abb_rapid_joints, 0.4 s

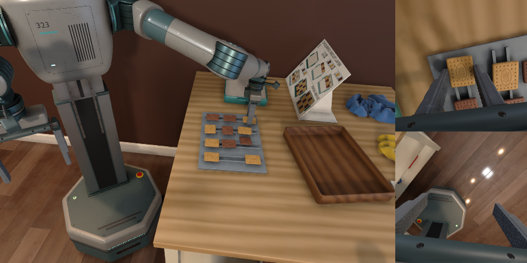R joints 87 40 -80 123 -88 98 -97, 496 -164 264, 0 0 -100, 0 -100 0, 128. L joints 84 19 118 101 101 66 111, 323 677 32, 0 0 -100, 82 -58 0, 47. Torso joints 797. Base. Camera 1077 -31 774, -67 38 -64, 47 88 3
T_ROB_R: MoveAbsJ [86.5,40.3,-79.9,123.3,-88.0,98.0,-97.1], vmax, fine, tool0;
T_ROB_R: g_MoveTo 128.0;
T_ROB_L: MoveAbsJ [84.3,19.1,118.2,101.1,101.5,65.7,110.6], vmax, fine, tool0;
T_ROB_L: g_MoveTo 47.4;
Set_torso [796.8];
Set_base [0.0,0.0,0.0];

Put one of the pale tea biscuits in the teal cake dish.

T_ROB_L: MoveAbsJ [86.6,19.5,115.6,102.7,99.4,67.2,110.0], vmax, fine, tool0;
T_ROB_L: g_MoveTo 44.2;
Set_base [0.0,0.1,0.0];
